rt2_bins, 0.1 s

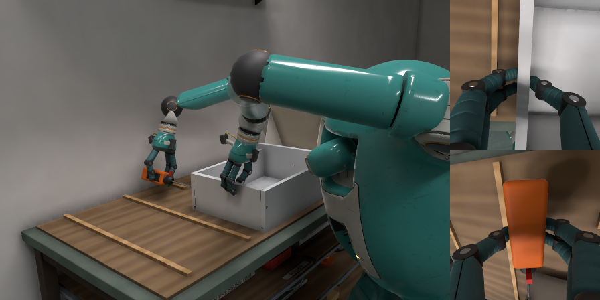R 526 -508 82, 26 20 -95, -72 -61 -32, 35, tips 0 -24 145, 12 28 146, -12 28 146. L 315 -258 114, 20 -26 -95, -77 -64 1, 8, tips 0 11 144, 12 -14 146, -12 -14 145. Base. Camera 503 799 480, -15 -96 -24, -99 16 -3

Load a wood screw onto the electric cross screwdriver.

0 128 128 128 128 128 128 214 128 128 128 128 128 128 128 128 128 128 128 128 128 128 128 255 128 128 128 128 128 128 128 128 128 128 128 128
